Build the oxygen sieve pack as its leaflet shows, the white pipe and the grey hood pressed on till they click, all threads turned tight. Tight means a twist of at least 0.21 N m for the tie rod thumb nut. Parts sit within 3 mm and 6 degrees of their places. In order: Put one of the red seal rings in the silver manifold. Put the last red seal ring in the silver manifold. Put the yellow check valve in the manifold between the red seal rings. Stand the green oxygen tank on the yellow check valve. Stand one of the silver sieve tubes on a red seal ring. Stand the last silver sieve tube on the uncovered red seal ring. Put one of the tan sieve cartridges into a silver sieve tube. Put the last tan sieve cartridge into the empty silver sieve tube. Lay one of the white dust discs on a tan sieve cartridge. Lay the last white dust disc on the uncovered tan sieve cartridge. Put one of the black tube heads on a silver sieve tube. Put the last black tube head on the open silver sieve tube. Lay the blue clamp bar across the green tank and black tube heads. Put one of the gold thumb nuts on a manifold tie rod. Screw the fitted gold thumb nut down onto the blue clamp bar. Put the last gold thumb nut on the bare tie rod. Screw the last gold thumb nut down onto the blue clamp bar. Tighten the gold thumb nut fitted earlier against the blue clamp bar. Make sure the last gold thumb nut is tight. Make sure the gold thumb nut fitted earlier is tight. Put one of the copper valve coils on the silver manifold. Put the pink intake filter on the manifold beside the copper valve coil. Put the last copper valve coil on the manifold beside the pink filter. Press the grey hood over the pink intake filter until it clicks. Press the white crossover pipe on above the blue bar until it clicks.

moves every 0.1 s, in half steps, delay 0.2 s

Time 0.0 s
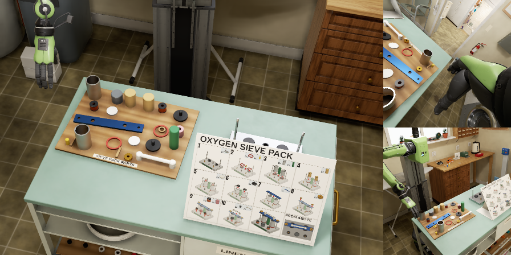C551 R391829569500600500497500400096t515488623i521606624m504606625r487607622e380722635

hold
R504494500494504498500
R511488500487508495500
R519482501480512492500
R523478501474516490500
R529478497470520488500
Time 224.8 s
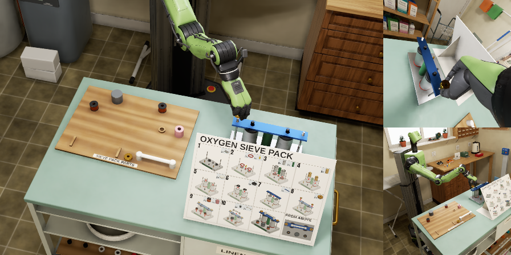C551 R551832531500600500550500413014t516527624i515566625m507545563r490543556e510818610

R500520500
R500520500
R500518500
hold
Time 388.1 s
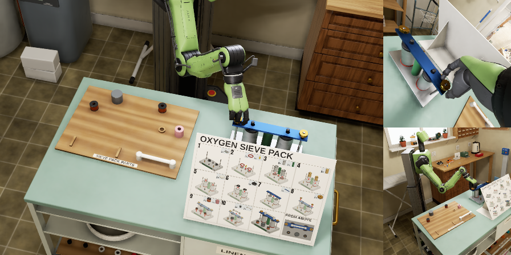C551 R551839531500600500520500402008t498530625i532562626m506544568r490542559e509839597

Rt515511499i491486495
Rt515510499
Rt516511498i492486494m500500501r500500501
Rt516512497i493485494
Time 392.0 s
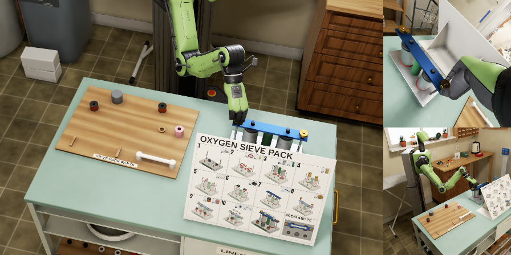C551 R551839531500600500520500402012t516528624i515565625m507544567r490540559e509839597

hold
hold
Rt505538482
hold
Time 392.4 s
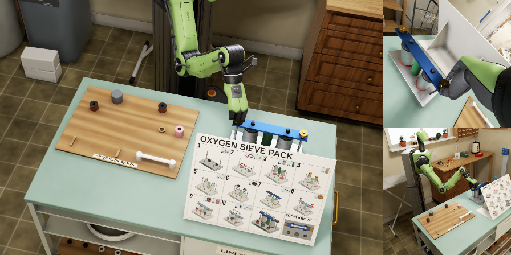C551 R550839531500600500520500402012t517528624i515565625m507544565r490541557e509839597

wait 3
R496500499500502500500
R492500499500504500500
hold
R494500500500502500500
hold
R496500499
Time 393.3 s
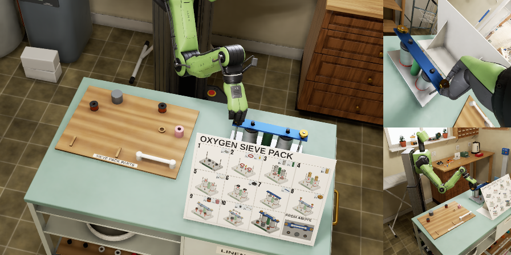C551 R550839531500600500518500402012t519528624i515565625m507544565r490541557e509839597

Rt506538482
Rt507538482
Rt507537482
hold
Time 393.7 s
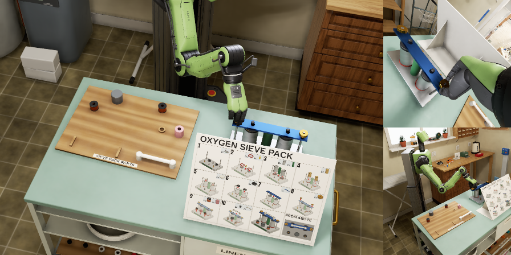C551 R550839531500600500518500402012t521528624i515564625m507544565r490541557e509839597

Rt502537483
Rt500536483
hold
hold
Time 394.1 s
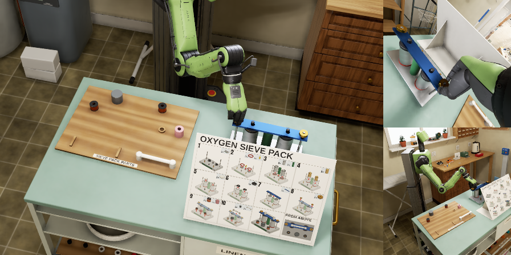C551 R549839531500600500518500402012t524528624i515564625m507544565r490541557e508839597

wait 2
Rt501519494i504479493
Rt501500500i500499500
Rt500499500i500502500
Rt500498500i499503500
Rt500498500i500503500
Rt498493500i500507500m500500502r500499502
Rt494494500m500498504r500499505
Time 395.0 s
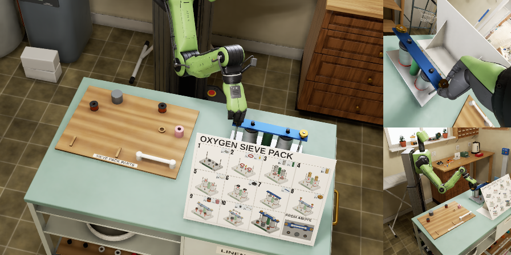C551 R549839531500600500518500402017t524524624i515568626m507544565r490541557e508839597

Rt493496500m500500506r500499506
Rt494500500m500500506r500500505
Rr500500504
Rt498501500m499500503
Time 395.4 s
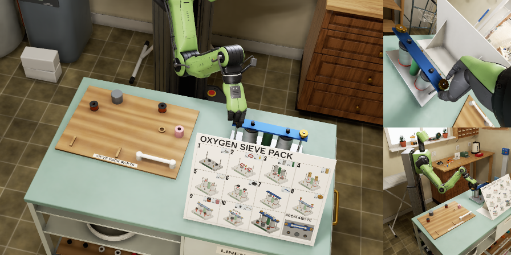C551 R549839531500600500518500402025t518519624i515574626m507543571r490540564e508839597

hold
Rt499500500m500500501
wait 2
R506500502500498500500
R509502504500496500500
hold
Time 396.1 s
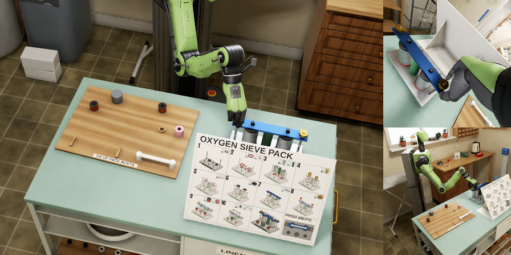C551 R550839531500600500518500402024t515520624i515574626m506543574r490540566e509839597

hold
hold
Rt500508500i500491500
Rt500512500i500487500
Rt500508500i500491500
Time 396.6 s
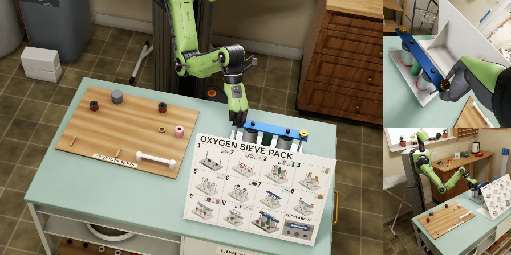C551 R550839532500600500520500402023t515520624i515574626m506543574r490540566e509839597

Rt501510497i502489496m500500499r500500499
Rt502524491i504475489m500500497r500500497
R502500501t504536484i507464482
Rt504537483i507464482m500500497r500500497
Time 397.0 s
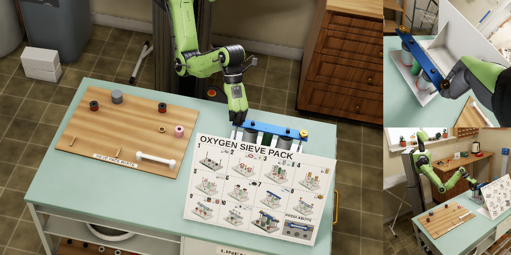C551 R550839532500600500520500402013t515527624i515566625m507543574r490540565e509839597

Rt505539481i508462480m500500497r500500497
Rt505540480i508461478m500500497
Rm500500497r500500497
Ri508460478m500500497
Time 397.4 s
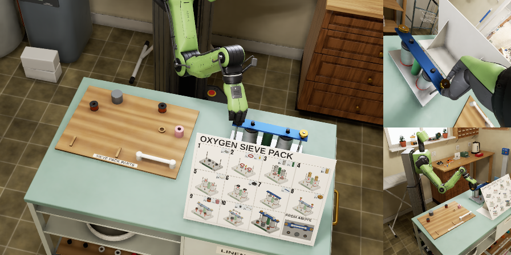C551 R550840532500600500520500402011t515529624i515566625m507543569r490540561e509839597

Rt509538481
Rt510538481
Rt510538481
hold
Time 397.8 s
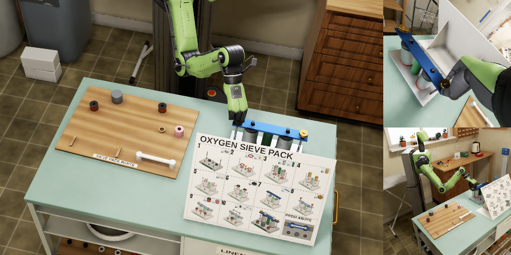C551 R550840532500600500520500402011t516529624i515565625m507543566r490540559e509839597

hold
hold
hold
hold
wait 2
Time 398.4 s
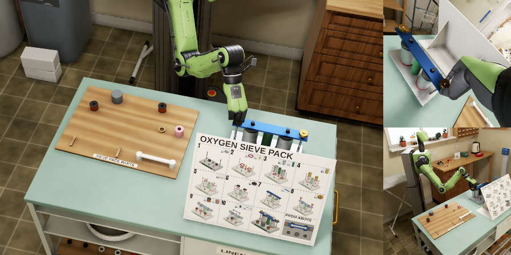C551 R550840532500600500520500402011t517529624i515565625m507543566r490540559e509839597

R500498500498502499500
R498498499498504499500
hold
hold
Rt504530488i505469486
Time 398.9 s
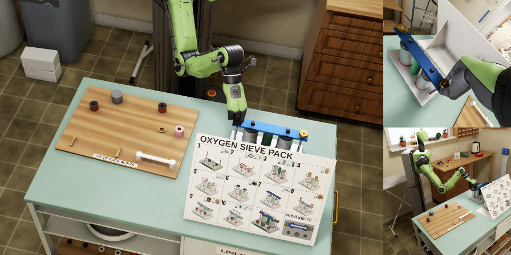C551 R550840532500600499519499402011t519529624i515565625m507543566r490540559e508840597

Rt501511497i502489497
Rt500499500i500501500
Rt500498500i499502500
Rt500498500i499503500
Rt501497500i500503500
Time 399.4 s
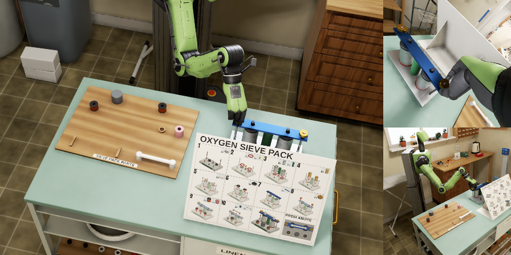C551 R550839531500600499519499402015t518526624i516568625m507543566r490540559e508839597

Rt499494500i500505500m500500504r500500503
Rt498496500i500502500m500500506r500500505
Rt497498500i500501500m500500506r500500505
Rr500500504
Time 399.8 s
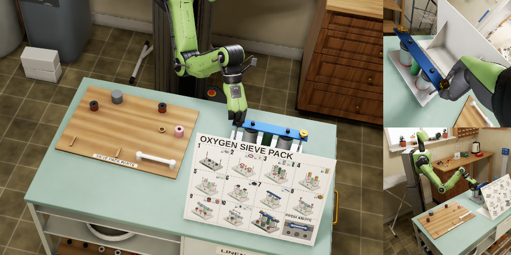C551 R550839531500600499518499402022t518521624i515572625m507543570r490540562e508839597

Rm499500502
Rt499500500
Rr500500501
R500498500i499501500
R500486500
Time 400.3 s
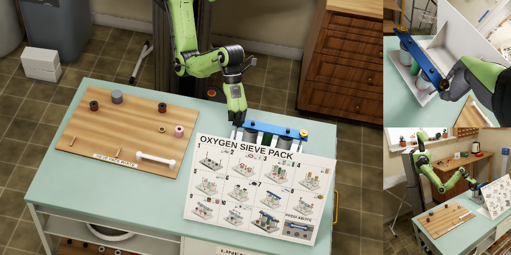C551 R550839531500600499518499402022t515521624i515572625m506543574r490540566e508839597

R500474500i500501500
R500468500m500500501
R500470500
R500480500
